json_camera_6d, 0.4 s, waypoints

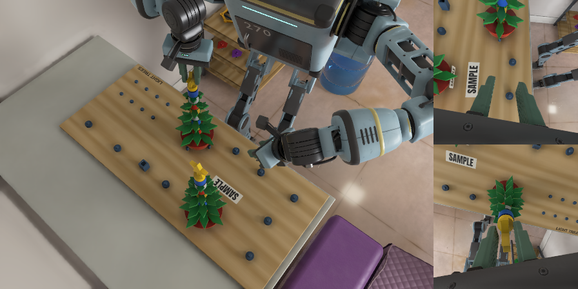R -67 -173 891, 1 50 86, -98 -19 12, 24. L 111 12 921, -37 4 93, 77 -55 33, 32. Base. Camera 1007, -1 -50 -86
{"right": {"position": [-0.067, -0.173, 0.891], "rotation": [-0.220, 0.844, -0.490, -0.975, -0.186, 0.117], "gripper": 0.024}, "left": {"position": [0.111, 0.012, 0.921], "rotation": [-0.521, -0.835, -0.175, 0.768, -0.549, 0.330], "gripper": 0.032}, "base": [0.000, 0.000, 0.000]}

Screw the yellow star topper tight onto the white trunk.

{"right": {"position": [-0.066, -0.173, 0.891], "rotation": [0.611, 0.682, -0.401, -0.791, 0.534, -0.298], "gripper": 0.058}, "left": {"position": [0.111, 0.012, 0.921], "rotation": [-0.521, -0.835, -0.175, 0.768, -0.549, 0.330], "gripper": 0.032}, "base": [0.000, 0.000, 0.000]}
